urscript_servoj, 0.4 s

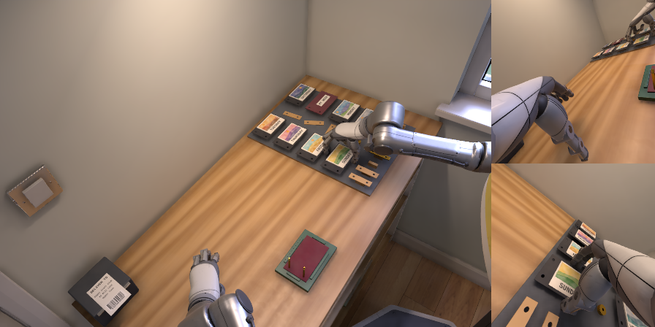R joints -21 18 0 116 4 -59 24, 401 -437 35, 2 -1 -100, 95 -32 2, 75, tips 11 6 134, 26 96 136, 6 97 135, -11 43 72. L joints 29 37 -51 93 71 -31 -21, 611 85 67, 5 -33 -94, -53 79 -31, 104, tips 9 10 133, 25 -112 135, 6 -113 135, -11 -113 131. Torso joints 905. Base. Camera 342 416 956, 28 -60 -75, -94 -33 -9
servoj([-0.3697, 0.3198, -0.0020, 2.0248, 0.0618, -1.0236, 0.4237]) # right
rq_move(71) # right
set_thumb([0.011, 0.006, 0.134]) # right
set_index([0.026, 0.096, 0.136]) # right
set_middle([0.006, 0.097, 0.135]) # right
set_ring([-0.011, 0.043, 0.072]) # right
servoj([0.5109, 0.6520, -0.8906, 1.6163, 1.2390, -0.5438, -0.3633]) # left
rq_move(0) # left
set_thumb([0.009, 0.010, 0.133]) # left
set_index([0.025, -0.112, 0.135]) # left
set_middle([0.006, -0.113, 0.135]) # left
set_ring([-0.011, -0.113, 0.131]) # left
set_torso([0.905])
set_base([0.000, 0.000, 0.0000])

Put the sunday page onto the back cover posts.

servoj([-0.3696, 0.3157, -0.0031, 2.0124, 0.0582, -1.0114, 0.4224]) # right
rq_move(72) # right
set_index([0.026, 0.096, 0.135]) # right
set_middle([0.006, 0.096, 0.135]) # right
set_ring([-0.011, 0.044, 0.072]) # right
